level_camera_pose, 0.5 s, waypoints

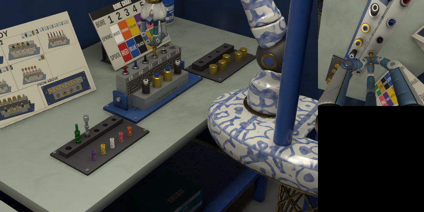R -21 747 1667, 0 100 1, -79 0 62, 4, tips 0 -10 146, 8 5 146, -9 5 146. Base. Camera 938, 0 52 86, 100 1 0
R495687667500600501421500562004t500500500i500500500m500500500 B500500500

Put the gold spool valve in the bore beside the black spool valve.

R495687667500600499421500562000t499506497i494496497m506495497 B500499500
